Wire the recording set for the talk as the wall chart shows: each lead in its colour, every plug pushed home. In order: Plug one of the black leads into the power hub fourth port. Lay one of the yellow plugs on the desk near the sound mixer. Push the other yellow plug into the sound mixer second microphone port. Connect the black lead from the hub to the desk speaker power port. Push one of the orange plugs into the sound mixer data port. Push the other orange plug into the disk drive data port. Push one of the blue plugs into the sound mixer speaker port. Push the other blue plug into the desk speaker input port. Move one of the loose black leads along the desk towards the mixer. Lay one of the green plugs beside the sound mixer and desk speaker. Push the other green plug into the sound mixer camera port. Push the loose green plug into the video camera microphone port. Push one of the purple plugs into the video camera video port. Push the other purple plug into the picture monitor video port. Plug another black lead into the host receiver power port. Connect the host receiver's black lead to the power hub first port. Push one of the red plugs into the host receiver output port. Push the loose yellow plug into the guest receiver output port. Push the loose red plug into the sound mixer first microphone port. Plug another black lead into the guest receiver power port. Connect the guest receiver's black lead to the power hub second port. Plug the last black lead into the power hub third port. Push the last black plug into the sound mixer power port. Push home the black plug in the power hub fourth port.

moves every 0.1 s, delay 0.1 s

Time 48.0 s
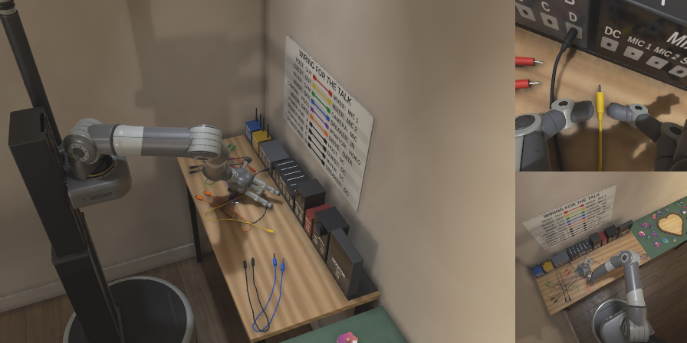C540 R500842633561570536561488422017t500479658i530625657m500519660r470625656e459717545

R499499500r500498502
R500495500e499499494
R497486498r500499501e498491491
R490472492r500502497
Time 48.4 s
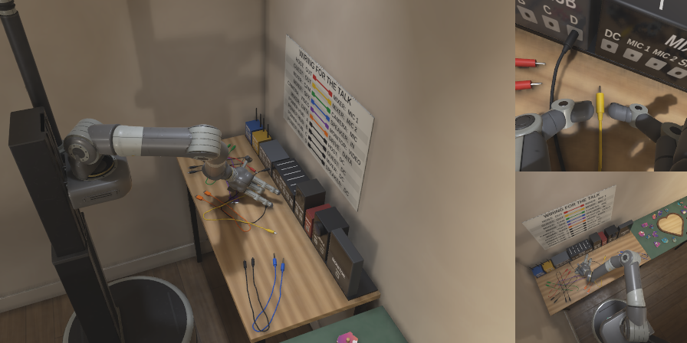C540 R499840633561570536561488422017t500479658i530624657m500519660r470622659e459716545

R488469490
R492484494r500503497
Rr500503497
R501501501r500503497
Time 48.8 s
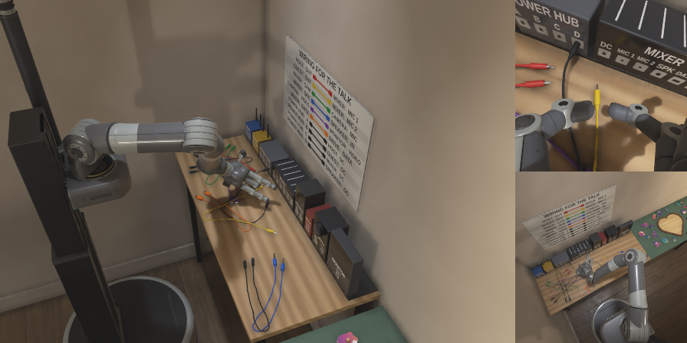C540 R496831630561570537561488422017t500479658i530624657m500519660r470621661e457707541

Rr500503497
R499496497500501500500r500503497
R497488492500503500500r500503497
R495483487500508500500
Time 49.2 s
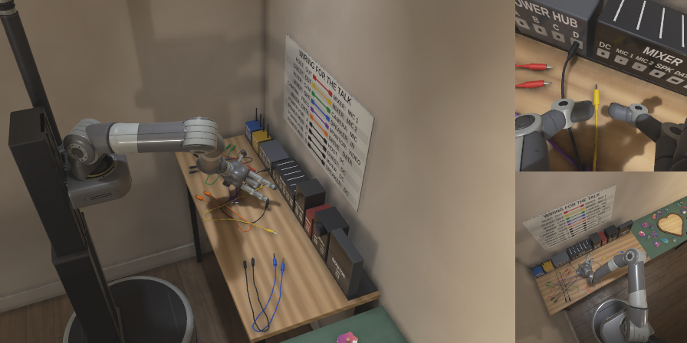C540 R495830629561570536560488421017t500479658i530624657m500519660r470619662e457706540

R496485482500516499500r500503497
R499489478500522499500t500501499m500498499r500507494
R501493476500525499500t500505498i500498502m500492496r500505496
R502495474499527499500t500502499i500500499m500497499r500507494
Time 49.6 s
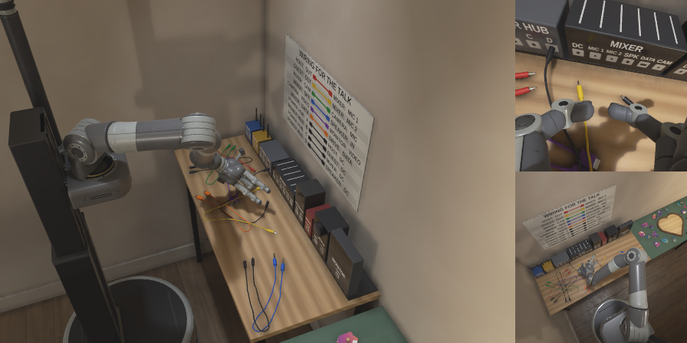C540 R495823620569570520538489408016t500479657i530624657m500518660r470619662e456702540

R502498473499528499500t500506497i500497502m500491496r500501499e504508514
R504500474499529499500t500500501i500501499m500500501r500502498e504509516
R505503473499529500500i500505496m500503502r500502498e504508517
R506504472499530500500i500505496m500505503e503506520
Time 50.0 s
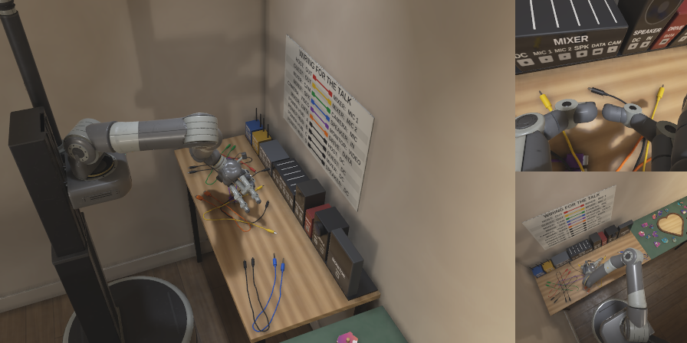C540 R496823607571569489497488401006t500483656i530619662m500512657r470623659e457705544

R507505471498531499500i500504496e503507521
R508507471498530499500e503510518
R509509471499530499500i500502498e502508517
R509511471499530500500i500504496e502511517
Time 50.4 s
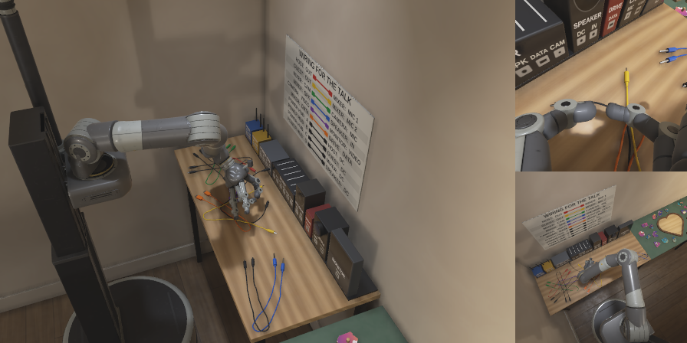C540 R499825594560569459453488412011t500482658i530621660m500516660r470625657e458708551

R510512473498528500500e502513512
R510514477499523500500e502515509
R508516481499515500500e502518505
R505513487499508500500
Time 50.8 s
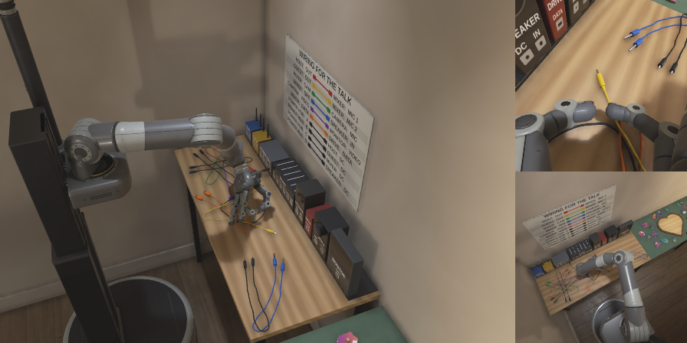C540 R503831582540568439424487436012t500481658i530622660m500516660r470625657e459713556

R502507494
hold
hold
R506503491501493500500
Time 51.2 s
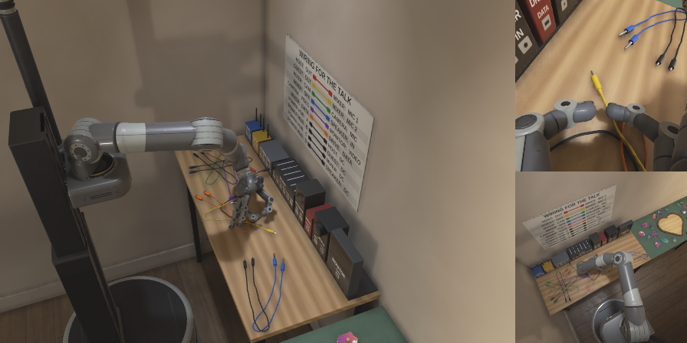C540 R503834580538567436421487440012t500481658i530622660m500516660r470625657e459717557

R512507483501486500500
R512508482500485500500
R510509485500487500500e498505476
R507511489501490500500
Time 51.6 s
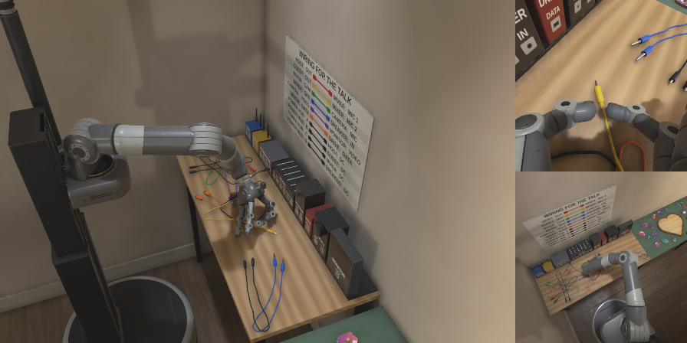C540 R508837574548568444433487427012t500481658i530622660m500516660r470625657e459717549

R506511491501492500500
R503511494
R501510499
R500507500
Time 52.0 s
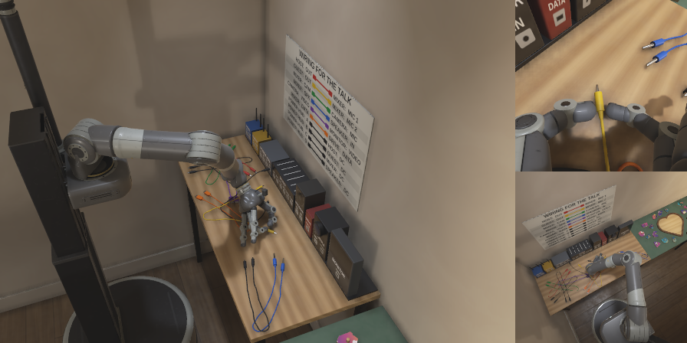C540 R511842571553568449440487421012t500481658i530622660m500516660r470625657e459720543

R500503500
hold
R500501500t500504500i500503497m500496500
Rt500505500
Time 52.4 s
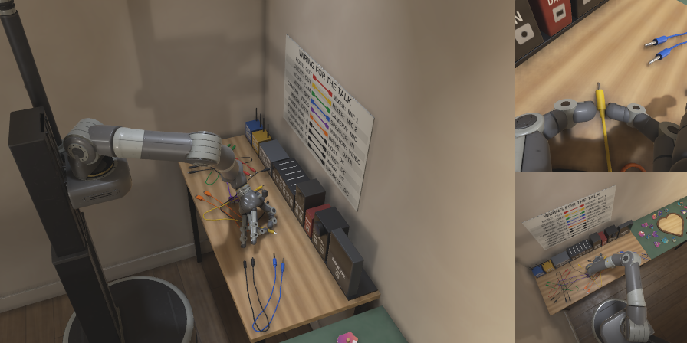C540 R511843571553568449440487421011t500482657i530622660m500516660r470625657e459721543

R500501499m500495500
Rt500504500m500495500
Rt500501499i500503497m500495497r500499501
Rt500507495i500500499m500486491r500494505
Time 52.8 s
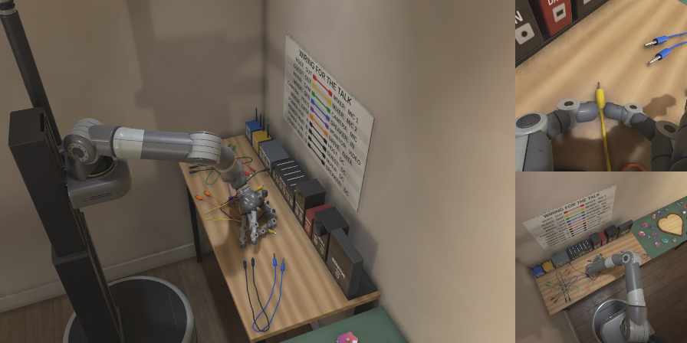C540 R511843571553568449441487421005t500485658i530621661m500513661r470625657e459721543

Rt500513491i500497503m500477484r500493506
Rt500515490i500494505m500475482r500493506
Rt500517490i500494505m500474482r500492506
R501501500500500499500t500517489i500493505r500492506
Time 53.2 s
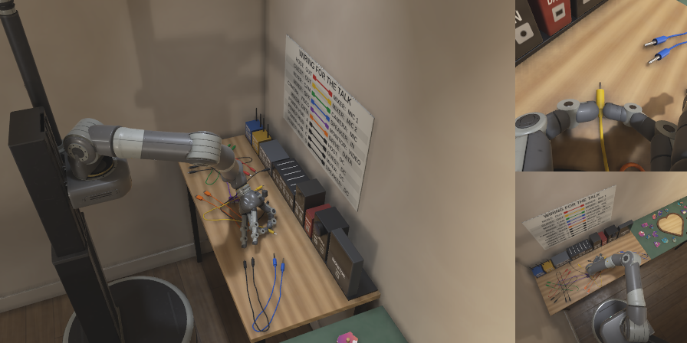C540 R510843571553568449441487421004t500485658i530616665m500512660r470622660e459721543

Rr500492506
Ri500496503r500492506
Ri500495503
R501499500
